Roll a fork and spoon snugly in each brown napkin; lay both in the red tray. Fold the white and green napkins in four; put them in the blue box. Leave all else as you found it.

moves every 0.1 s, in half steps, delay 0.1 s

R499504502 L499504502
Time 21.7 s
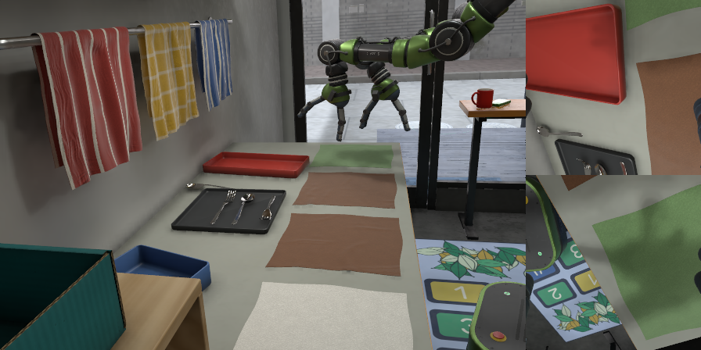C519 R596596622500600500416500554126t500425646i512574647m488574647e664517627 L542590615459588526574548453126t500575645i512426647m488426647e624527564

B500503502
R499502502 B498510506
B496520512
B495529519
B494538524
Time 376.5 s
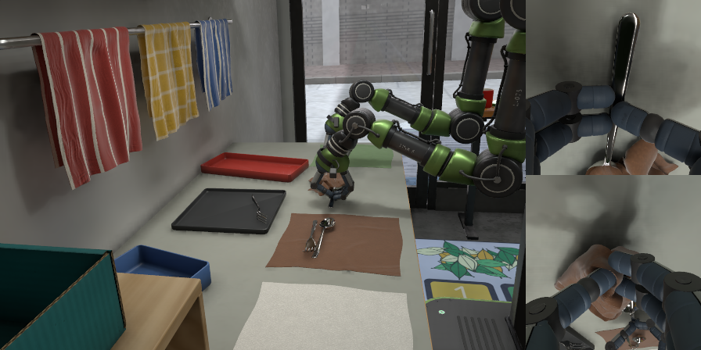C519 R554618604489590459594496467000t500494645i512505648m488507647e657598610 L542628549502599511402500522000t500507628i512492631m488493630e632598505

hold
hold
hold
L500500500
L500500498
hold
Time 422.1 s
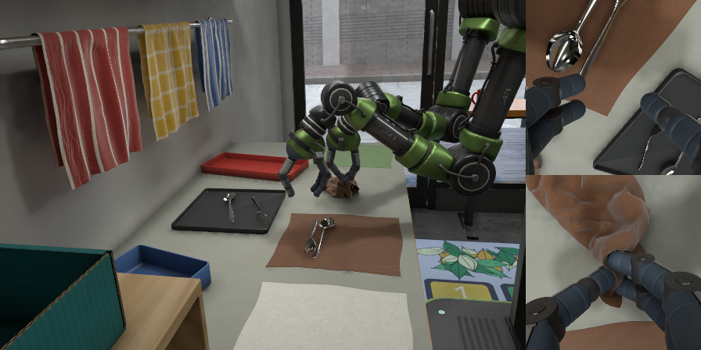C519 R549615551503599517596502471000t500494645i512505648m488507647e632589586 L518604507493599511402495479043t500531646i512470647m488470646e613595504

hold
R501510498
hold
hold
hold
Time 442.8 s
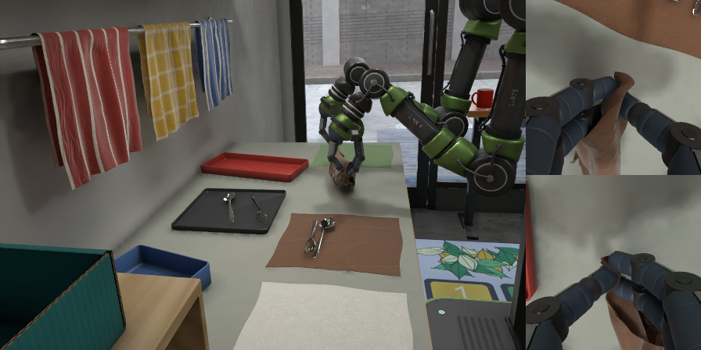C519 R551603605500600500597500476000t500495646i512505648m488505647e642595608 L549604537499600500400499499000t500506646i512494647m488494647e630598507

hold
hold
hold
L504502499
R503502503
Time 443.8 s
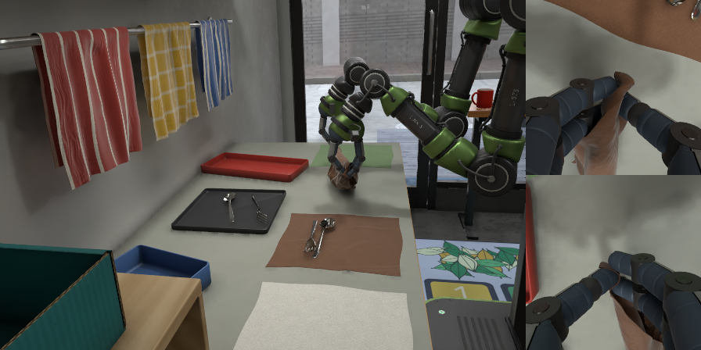C519 R551603606500600500597500476000t500495646i512505647m488505647e642595608 L549604536499600500400499499000t500506646i512494647m488494647e630598506

R504502507
L501500498
R502502508 L503502497
hold
R501502506 L501502498
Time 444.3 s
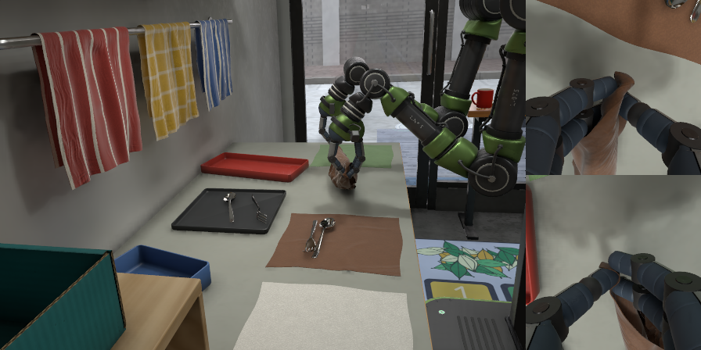C519 R551603607500600500597500476000t500495646i512505648m488505647e642595608 L549604536499600500400499499000t500506646i512494647m488494647e630598506

hold
L502500500
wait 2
R503502505
L502500500
R502502508 L501500498
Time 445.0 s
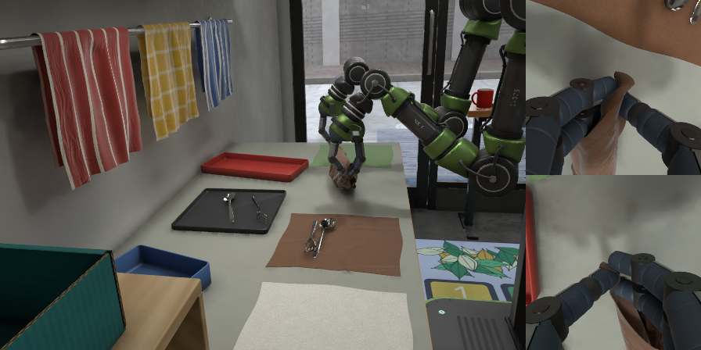C519 R551603608500600500597500476000t500495646i512505648m488505647e642595608 L549604535499600500400499499000t500506646i512494647m488494647e631598506

R502500508
R502500508 L501502498
R502500508 L501502498
R502502508 L501500498
R502502508 L501500498500500500500
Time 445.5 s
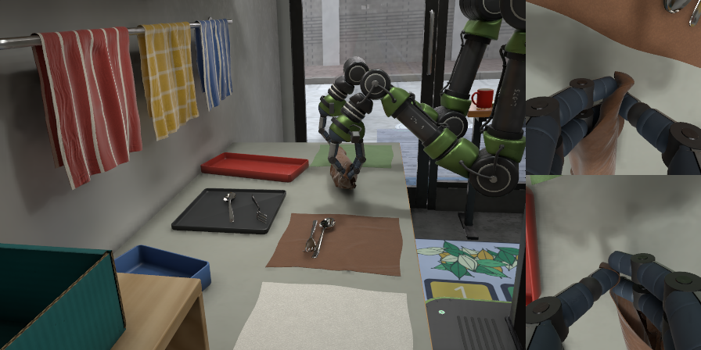C519 R551603608500600500597500476000t500495646i512505648m488505647e642595609 L549604535499600500400499499000t500506646i512494647m488494647e631598506

R502502508 L501500496
R504502509
L501500496
R504502509
R502502508
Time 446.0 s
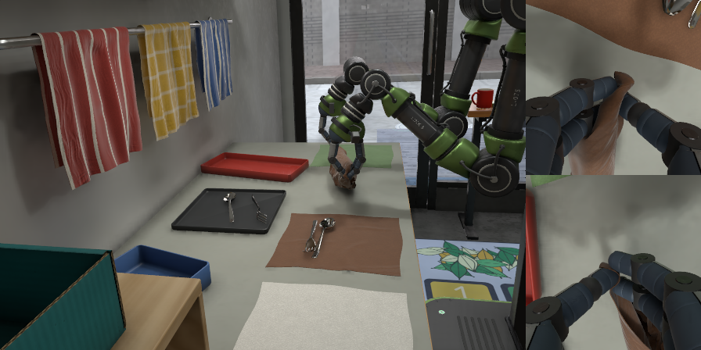C519 R551603609500600500597500476000t500495646i512505648m488505647e642595609 L549604534500600500400500500000t500506646i512494647m488494647e631598506

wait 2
L501502498
R502500508 L503502495
R502500510
L501500496
R502502510 L501500496
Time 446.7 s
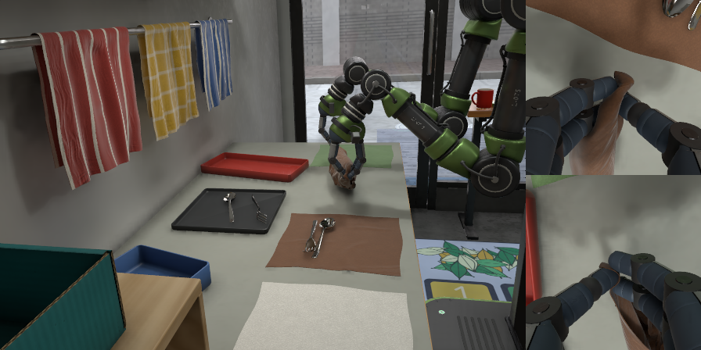C519 R551603609500600500597500476000t500495646i512505648m488505647e642595609 L549604533500600500400500500000t500506646i512494647m488494647e631598505

R502502510 L501500496
R503502512 L501500496
L501502496
R503502512 L501502494
L503502493
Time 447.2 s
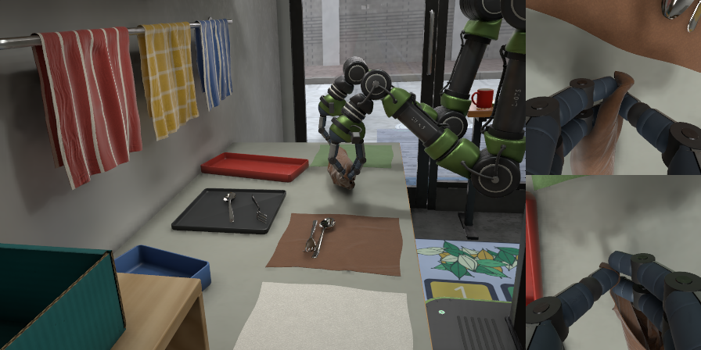C519 R551603610500600499597500476000t500496646i512505648m488505647e642595609 L549604533500600501400500500000t500506646i512494647m488494647e631598505

R503502512 L503500493
hold
L501500496
hold
hold
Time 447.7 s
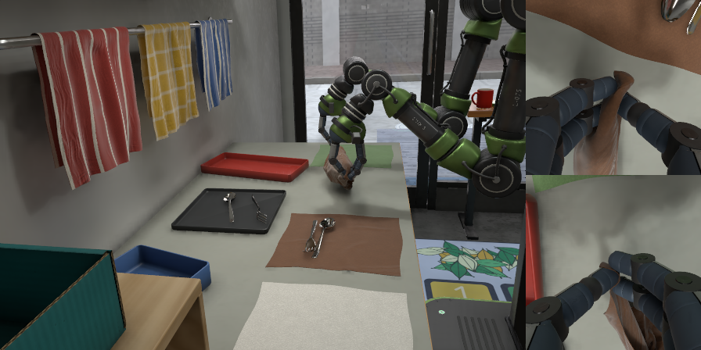C519 R551604611500600500597500476000t500496646i512505648m488505647e642595609 L549604532500600501400500500000t500506645i512494647m488494647e632598505

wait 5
L501502498
hold
hold
R507500504 L501500506
R511500502 L503500512
R514502497 L502500518
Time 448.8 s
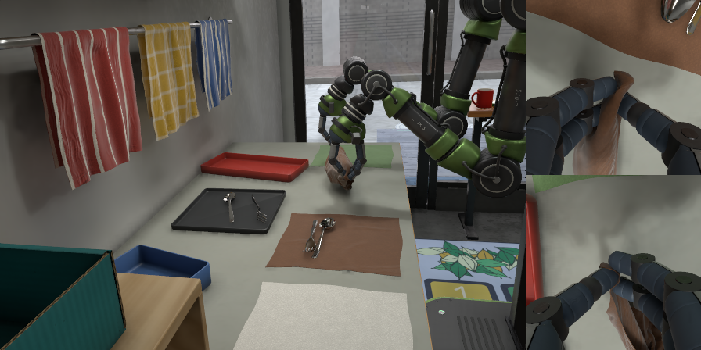C519 R552603611500600500597500476000t500496646i512505648m488505647e642595609 L549604532500600501400500500000t500506645i512494647m488494647e632598505

R515502494 L503502520
R517502494 L503502522
R515504494 L501504522
R503514497 L491514521
R492526502 L476526520
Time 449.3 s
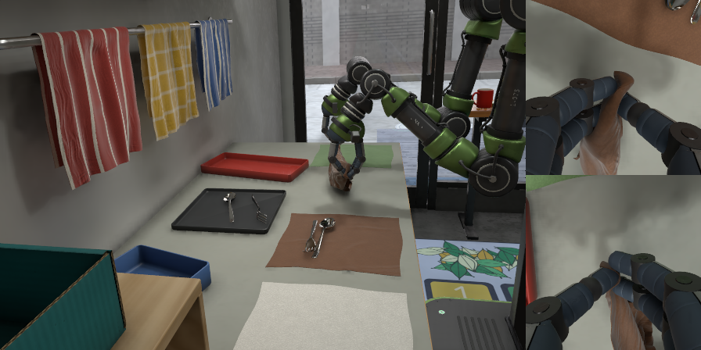C519 R554603609500600500597500476000t500496646i512505648m488505647e645596609 L549604536500600500400500499000t500506645i512494647m488494647e631598506

R483536506 L465536517
R480542509 L459538516
R478542511 L459540516
R478540511 L461538516
R481538508500502502500 L464536515
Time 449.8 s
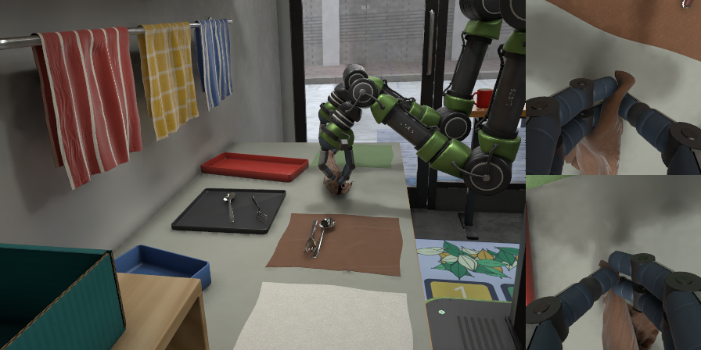C519 R551610610500600500597500476000t500496646i512505648m488505647e645596609 L542611539500600500400500499000t500506645i512494647m488494647e627597508

R483534508500504502500 L466532512
R485532508 L468530512
R487530507500506500500 L470530511
R487530507498506500500 L470530511
R487530507498506500500 L470530511
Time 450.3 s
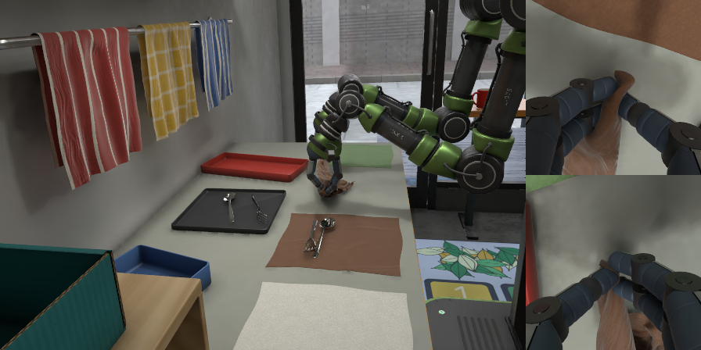C519 R547617611499600500596501474000t500496646i512505648m488505647e644596609 L535617541500600500400500499000t500506645i512494647m488494647e624597509

R485530508500506500500 L470528511
R488528509500506500500i500486493 L472528511t500484492i500513494
R491522506t500508495i500494496m500494496 L479522507t500493495i500505497m500506496
Rt500490499i500510499m500510499 Lt500510499i500490499m500490499
R500508502t500479499i500516499m500515499 L497508503t500522500i500480500m500481499
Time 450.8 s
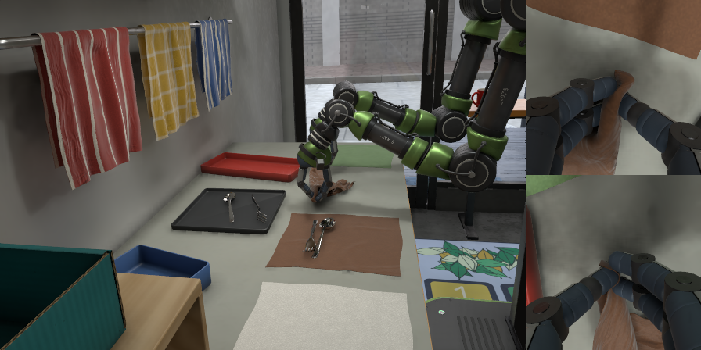C519 R544623612500600500595500470000t500495646i512505648m488505647e643596609 L528623543500600500400500499000t500506645i512494647m488494647e620596511

Rt500479500i500523500m500523500 Lt500524501i500477500m500478500
R502506501t500481500 L500504502t500517501i500483501
Rt500491500i500511500m500511500 L500504502t500507500i500492500
R500506502i500504500 L500504502t500501500i500498500m500497500
L500504502
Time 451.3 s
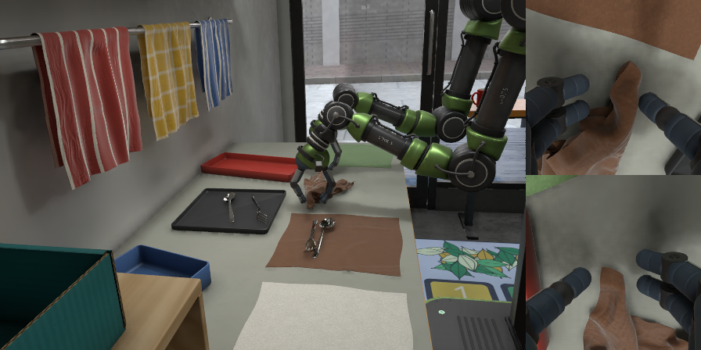C519 R544624612500600500595500469038t500472645i512527647m488527647e644596609 L528624543500600500400500499040t500529645i512472647m488473647e620596511

R503504503 L500504502
R503504503 L500504502
R502506501 L500504502
R502502501
R507486504496504501500 L503488495506500499500
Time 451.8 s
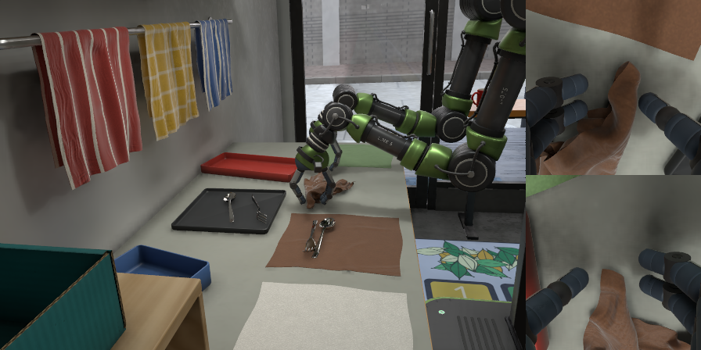C519 R544624612500600500595500469040t500471645i512528647m488528646e644596609 L527625543500600500400500499040t500529645i512472647m488472647e620596511

R512466509492506502500 L505472486512498497500
R515454513490508502500 L505458478516498496500
R518448514488508503500 L507454476518496496500
R517446512488508503500 L505452476518496496500
R518446514488510503500 L505452476518498496500
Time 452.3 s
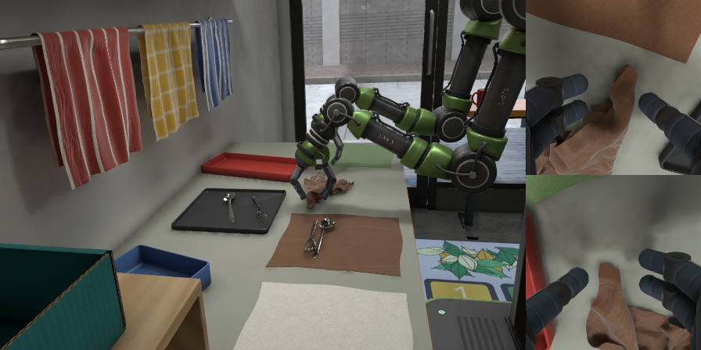C519 R545618613498600495594500466040t500471645i512528647m488528646e644596610 L528619540501600508400501498040t500529645i512472647m488472647e620596510

R518446514488510501500 L505452476517498494500
R517448512488508501500 L507454476515498494500
R512462509 L507468484
L504484493506498499500
R505494505498502500500
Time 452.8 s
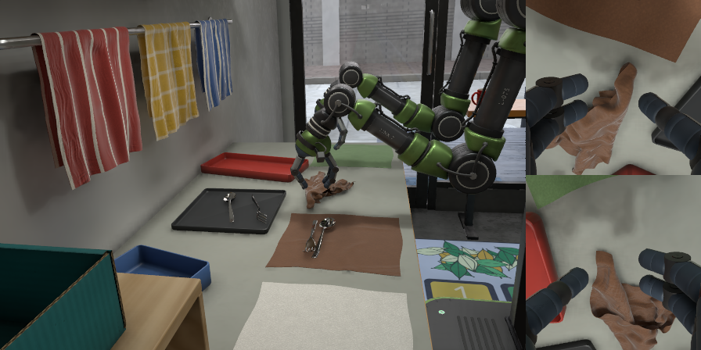C519 R548607615496599487592498460040t500471645i512528647m488528646e642595611 L528610536504598519400505497040t500529645i512472647m488472647e617595508

hold
L502500501
R502502501
R507504488 L507504504
R520510462498504500500 L516508507502498501500
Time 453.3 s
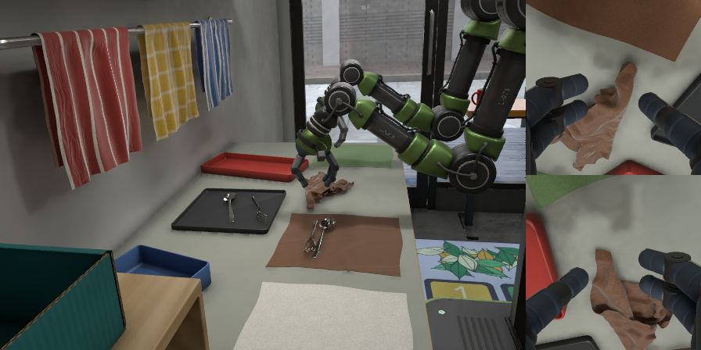C519 R549606616496599486591498459040t500471645i512528647m488528646e642595611 L528609535504598521400505496040t500529645i512472647m488472647e617595508

R531516439498506499500 L525512511505494503500t500498500i500502500m500502500
R538518425498506499500 L531514511505492505500t500494499i500504499m500504499
R541520420498506499500 L534514513505492505500t500498500i500501500m500501500
R541520420496508501500 L534516515505492505500t500501500
R541522420496508501500 L532516515505492505500t500502501i500500501m500500501
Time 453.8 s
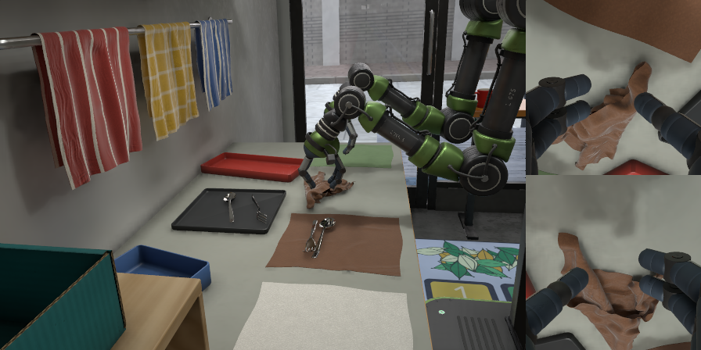C519 R555609602496599485590497456040t500471645i512528647m488528646e648597609 L533611537501597524400503492034t500526645i512474646m488474646e623597506

R541522420496508499500 L532516515505494505500
R534516434 L527514512505494503500
R521512460
R510506483498502500500 L509506504502498501500
L503502503
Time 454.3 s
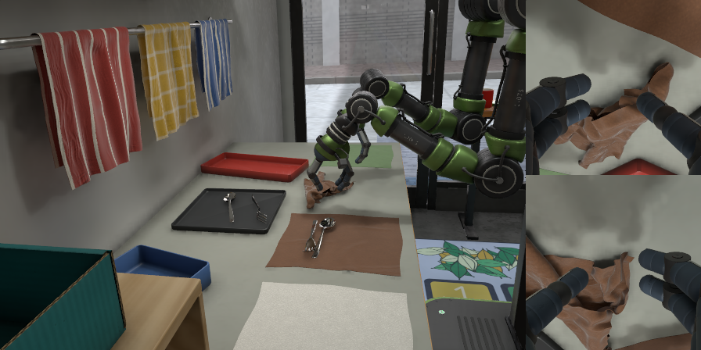C519 R561612589495599484588496452040t500471645i512528647m488528646e655598607 L538614539498596527401501488036t500528646i512474647m488474647e631598504

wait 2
L502502501
hold
Re491490496 Le505492497
R500504502e495482497 L503502503e507484496
Re500474498 L503502503e511476495
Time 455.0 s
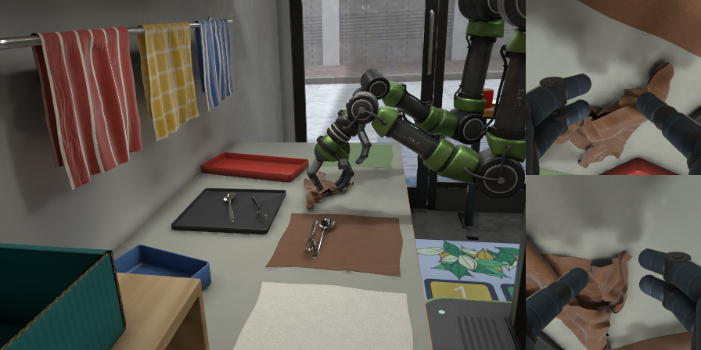C519 R561612588495598483587496452040t500471645i512528647m488528646e655597607 L538614539497596528401501488036t500528646i512474647m488474647e632598504

Re501470498 L503504503e515470494
Re504464499 Le515464494
Re506458499 Le517458494
Re506452501 Le517452494
Re508448500 Le519448493
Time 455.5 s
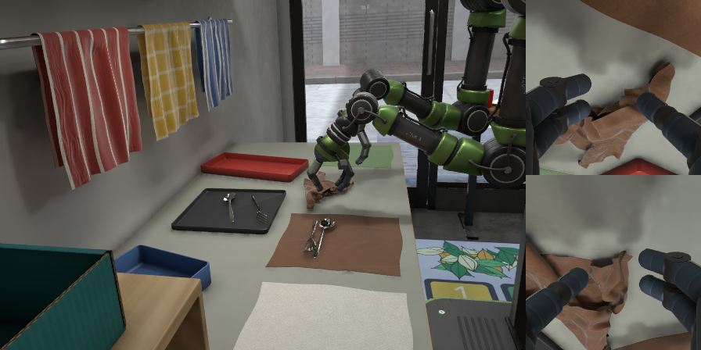C519 R561612588495598483587496452040t500471645i512528647m488528646e658591608 L538614539497596527401501488036t500528646i512474647m488474647e634591503

Re508446500 Le519446493
Re506446501 Le517446494
Re504446499 Le515446494
Re502446500 Le513446495
Re502446500 Le511446495
